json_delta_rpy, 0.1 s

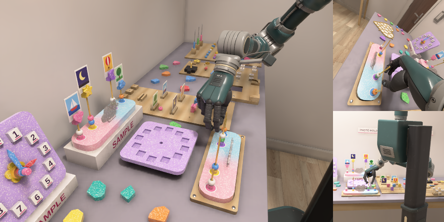R 411 -84 905, -3 7 -100, 77 64 2, 21, tips 16 29 125, 25 64 126, 7 65 126, -10 42 57, -22 40 52. Base. Camera 669 381 1255, -20 -83 -52, -97 23 1

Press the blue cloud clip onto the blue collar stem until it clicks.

{"arm": {"position": {"x": 5.9, "y": -13.4, "z": 3.3}, "rotation": {"roll": 0.0, "pitch": -0.1, "yaw": -4.0}, "grip": 0.31, "ring": {"ring_x": 0.0, "ring_y": 0.6, "ring_z": -2.0}, "little": {"little_x": 0.1, "little_y": -1.2, "little_z": 0.0}}}
